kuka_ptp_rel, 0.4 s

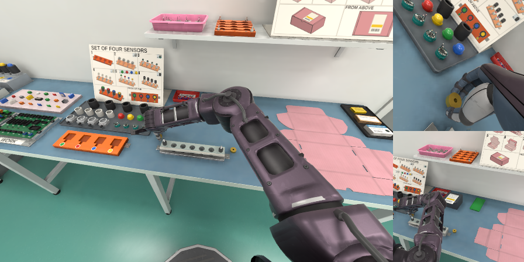R joints 92 5 -118 72 59 -55 87, 607 52 22, 0 0 -100, 100 -1 0, 18, tips 12 23 104, 20 54 105, 5 53 105, -8 34 52, -17 33 47. Torso joints 601. Base. Head -12 46. Camera 131 -18 523, 68 -14 -72, -21 -98 0

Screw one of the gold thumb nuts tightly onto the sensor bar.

PTP_REL {A1 9.04, A2 8.26, A3 1.80, A4 12.89, A5 6.16, A6 4.89, A7 -14.07}
GRIP(3.3)
SET_ring({ring_x 0.1, ring_y -0.1, ring_z -1.9})
SET_little({little_x -0.7, little_y 0.5, little_z -2.1})
